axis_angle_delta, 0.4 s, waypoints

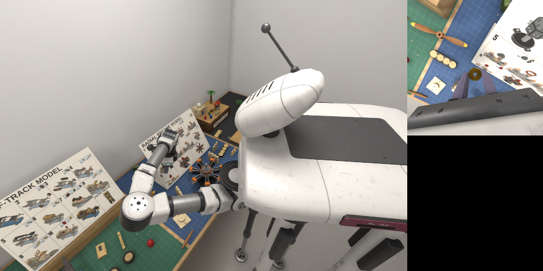R 586 -192 176, 24 -2 -97, 26 -96 9, 29. Base. Camera 283 451 965, 12 -75 -65, -99 -13 -3

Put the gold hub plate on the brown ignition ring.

position: -13.9 -4.8 2.0; rotation: 0.43 0.22 -0.88 7.0; gripper: 2.3
base: 0.0 0.0 0.0
